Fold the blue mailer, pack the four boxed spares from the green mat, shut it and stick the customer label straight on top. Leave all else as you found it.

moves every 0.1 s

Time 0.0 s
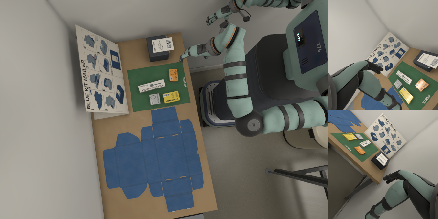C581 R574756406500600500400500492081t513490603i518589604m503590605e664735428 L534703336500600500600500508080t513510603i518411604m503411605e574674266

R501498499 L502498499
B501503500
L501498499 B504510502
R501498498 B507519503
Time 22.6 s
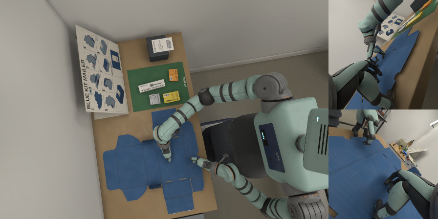C581 R510798238499600498517499401026t511513590i513566591m505536562e557759307 L549795228470595508592531476028t516490591i514434592m505463562e636779170

Rt507498502i499504504 L496494499502501509500t496494497
L495494499501501506500t496493497
L493493499t496493496
L492491499500500499500e490500499
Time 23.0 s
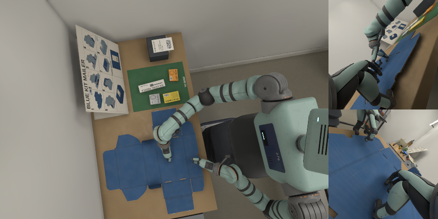C581 R510798237499600498517499401026t513513590i513566591m505536562e557759307 L549793227462592510589540476027t516489591i514434592m505463562e639778168

Rt506499502i499503504 L490490500499500496500e485501502
L488490500498500492500t496494496e479503509
L486489500497500489500e474503515
Ri499503503 L483489499496500487500t496495497e470503519
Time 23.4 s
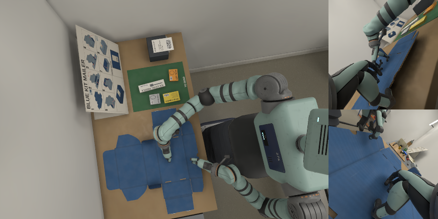C581 R510798237499600498517498401026t514512591i513566592m505536562e557759307 L547788227473596508593529475023t514485589i514434592m505463562e631779172

L483489499496500487500e468500519
Rt505499501 L482490499496500489500t497498498e466497512
L480491498497500492500t498499499e465494502
L480491497t500499499e468492493
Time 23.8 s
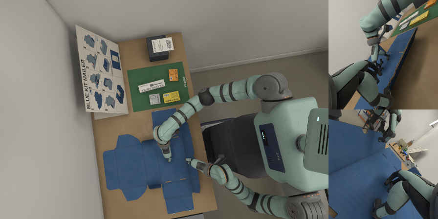C581 R510798237499600498517498401026t514513590i513566591m505536562e557758307 L542783226489599503596512474022t513484589i514434592m505463562e617778177

Ri500503503 L480493497500500498500t500500499e473491489
L480494497t501501500e478492492
L480496497500500500500
Rt504499502 L481497497t501502500
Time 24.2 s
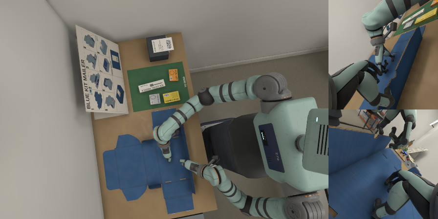C581 R509798237499600499517499402026t514513590i513567591m505536562e557759308 L534781225490599503596510474024t514485589i514434592m505463562e608775174

Ri500502503 L482499497500499502500t501501500
L483499497501493507500t501501500
L484500497503488512500t501501500
Rt503499502 L485501496503488514500
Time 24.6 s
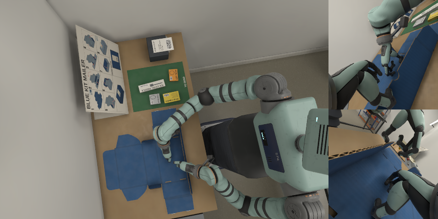C581 R509798237499600499517499402026t514513590i513567591m505536562e557759308 L527780224480598503597520484026t516487590i514434592m505463562e607775174

R502513502 L486503496502489514500
Ri500501503 L486506495501488514500
L488508496500488514500
L489509496499489514500t501500500
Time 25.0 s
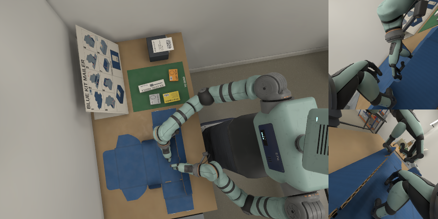C581 R510798237499600499517499401026t514513590i513566591m505536562e557759308 L521782222460592499592540502026t516487590i514434592m505463562e611776175

L491510496499490512500
Rt503500502 L492511497500490507500e502501506
L492512497500491502500e496499505
L492513498t500501500
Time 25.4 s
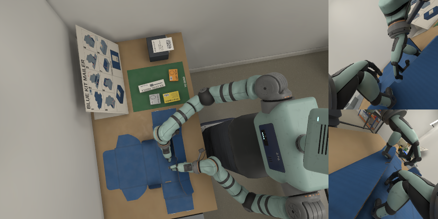C581 R510798237499600499517499401026t513513590i513566591m505536562e557758307 L518785220451587492585550514025t517486589i514434592m505463562e613777178

Ri500501503 L493511498500500499500
L497503499500505498500
Ri500500503 L501496500500509496500t501503501
L506493502500510494500t501504501
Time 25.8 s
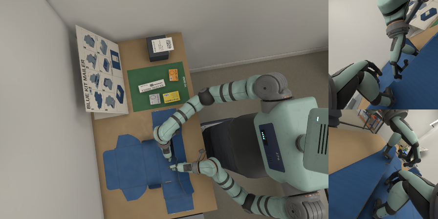C581 R510798237499600499517499401026t513513590i513566591m505536562e557759307 L518785221453588496588547509024t516486590i514434592m505463562e612776175

L509493503500509494500
Rt504500501 L510492504500508494500
L511493503500508493500
L512495504500508492500
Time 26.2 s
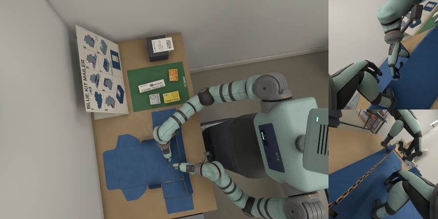C581 R510798237499600499517499402026t513513590i513566591m505536562e557759307 L524782222462592501592538497027t517489590i514434592m505463562e612776172

L512497504499508493500
Ri499500503 L513498504499508493500
Rt504501501 L515499504499509492500e499498494
L520501506499512492500t500499500e500498490
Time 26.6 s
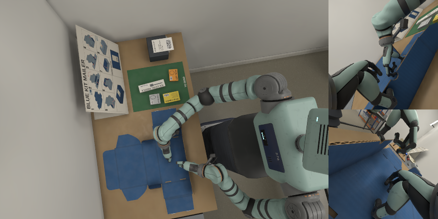C581 R510798237499600499518499402026t513513590i513566591m505536562e557759307 L530781225472596504595528485027t517489590i514434592m505463562e612775170

L523500505498515492500e501497488
L522492498498516493500t498499500e499494483
L517487493499514495500t496499500
L508492494499508497500
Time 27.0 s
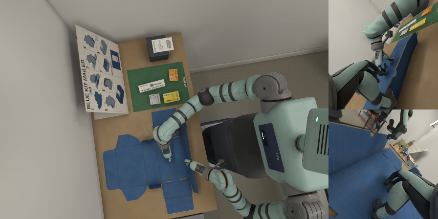C581 R510798237499600499518499402026t513513590i513566591m505536562e557759307 L540779225482598507591519464026t516488590i514434592m505463562e612773163

L501497498
L499499500500500499500
hold
L500500498500502500500
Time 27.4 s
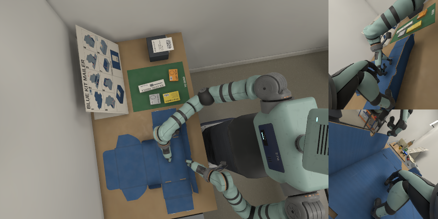C581 R510798237500600499517499402025t515513590i513566591m505536562e557759307 L541778224484598507591517462026t514487590i514434592m505463562e612773162

L503500491501508501500
L507499485502514502500
L509499482502516502500
L508500481502515502500
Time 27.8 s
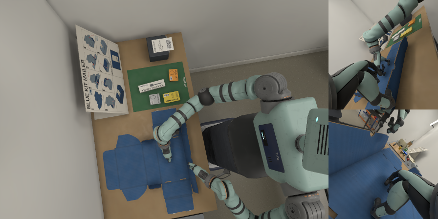C581 R510798237500600499517499402025t515513590i513566591m505536562e557759308 L544778219483598511582521447026t514487590i514434592m505463562e616768150

L508500482502515502500
Rt501500502 L508500481503514503500
L507500477506509505500
L506501475508505508500
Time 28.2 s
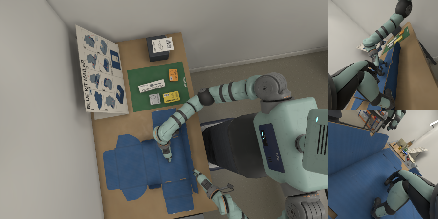C581 R510798237500600499517499402025t515513590i513566591m505536562e557759308 L548778210480596520569529433026t514487590i514434592m505463562e624759137

L504504475510503510500e538489486
L501507478511501511500
Rt500500502 L497514486512500511500
L492517492511500510500
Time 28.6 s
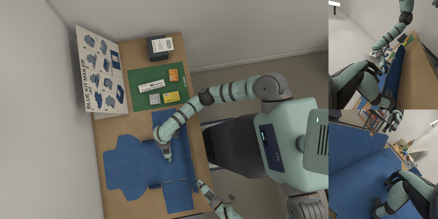C581 R510798237500600499517499401025t515513590i513566591m505536562e557759308 L549781201465587536561550438026t514487590i514434592m505463562e638755132

L486509492507499507500
L482500491503500504500
L481496494501503502500
Rt499500502 L480494498500505501500
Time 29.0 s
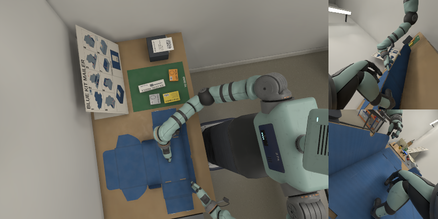C581 R510798237500600499517499401025t515513590i513566591m505536562e557759308 L542783197460581543556559442026t514487590i514434592m505463562e635753131

Ri499501503 L478493502500507500500
L478493506500508499500
L479494510500509500500t499499500
L482495515500511500500
